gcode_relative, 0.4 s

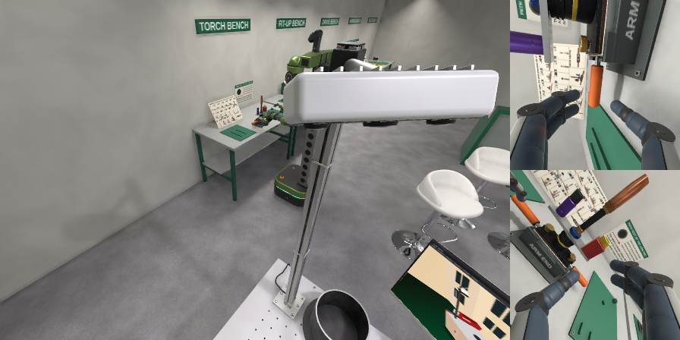R 469 -75 978, 97 4 -23, 23 -46 86, 43, tips 0 -31 145, 12 30 146, -12 30 146. L 545 140 857, 94 1 -34, -34 0 -94, 44, tips 0 31 145, 12 -30 147, -12 -30 146. Base. Camera -918 1910 1866, 52 -62 -59, -76 -65 1

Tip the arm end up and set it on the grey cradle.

T1 G91 G1 X5.6 Y-31.4 Z-20.8 A35.0 B7.7 C-20.8 S43.4
T2 G91 G1 X0.0 Y0.0 Z0.0 A0.0 B0.0 C0.0 S43.3
